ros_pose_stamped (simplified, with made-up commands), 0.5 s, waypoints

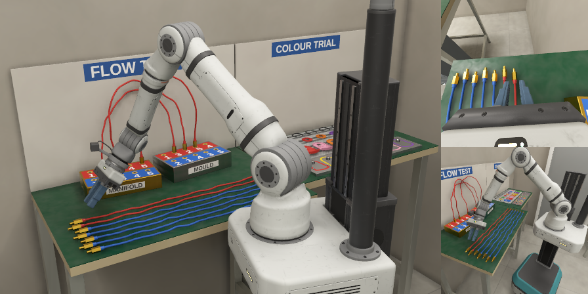R 516 -372 862, 64 19 -74, 29 -96 0, 21. Base. Camera 451 1033 1532, -22 -91 -35, -97 24 -2
pose: {position: {x: 0.5155, y: -0.3721, z: 0.8623}, orientation: {x: -0.924, y: -0.136, z: -0.353, w: 0.051}}
gripper: {position: 0.0208}
base: {forward: 0.0000, left: 0.0000, turn_left: 0.000}

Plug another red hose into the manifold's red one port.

pose: {position: {x: 0.5480, y: -0.3625, z: 0.8331}, orientation: {x: -0.925, y: -0.132, z: -0.353, w: 0.050}}
base: {forward: 0.0002, left: 0.0000, turn_left: 0.000}
